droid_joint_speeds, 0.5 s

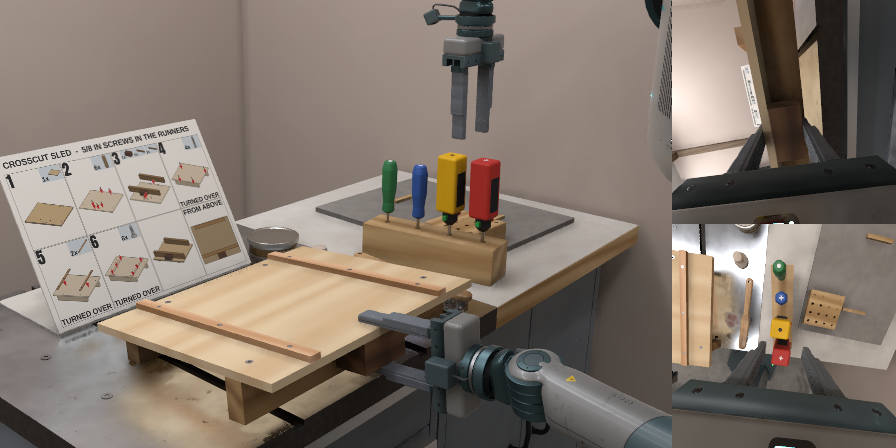R joints 61 95 -66 128 -90 85 64, 364 -511 278, -2 1 -100, -50 -86 0, 66. L joints -13 14 -42 108 -72 -15 165, 467 -36 73, 87 -49 -10, -9 5 -100, 60. Torso joints 909. Base. Camera 309 1064 624, 18 -93 -32, -98 -19 1

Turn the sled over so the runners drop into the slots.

[0.00, 0.01, 0.00, 0.00, 0.00, -0.01, -0.01, 0.49, 0.59, 0.25, -0.58, 0.47, 1.15, -1.03, -0.68, 0.85, 0.000, 0.001, 0.000, 0.000]
